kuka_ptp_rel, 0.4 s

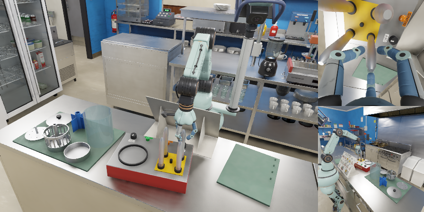R joints -5 21 91 0 64 -165, 510 45 223, 0 0 -100, -99 16 0, 31, tips 0 -24 147, 20 12 146, -21 12 147. Torso joints 318. Base. Camera 1302 254 852, -80 -33 -50, -40 91 3

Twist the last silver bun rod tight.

PTP_REL {A1 0.03, A2 0.03, A3 -0.04, A4 0.02, A5 0.01, A6 -0.72}
GRIP(24.2)
SET_thumb({thumb_x 0.0, thumb_y 6.0, thumb_z 0.0})
SET_index({index_x -4.2, index_y -3.2, index_z 0.0})
SET_middle({middle_x 3.5, middle_y -2.0, middle_z 0.1})
